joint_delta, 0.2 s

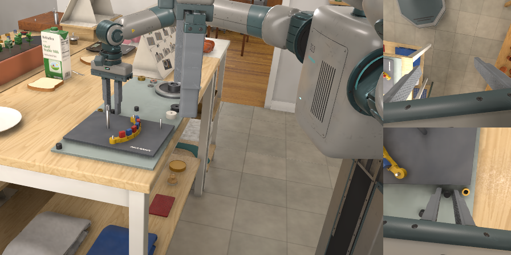R joints 91 54 -101 92 -90 80 -25, 633 -394 24, 0 0 -100, 88 -47 0, 28. L joints 133 48 -100 116 125 -98 67, 459 242 353, 0 0 -100, 0 100 0, 128. Torso joints 711. Base. Camera 514 784 565, -12 -88 -45, -99 9 7

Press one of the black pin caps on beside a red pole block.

R500501500504496498503472 B500500500
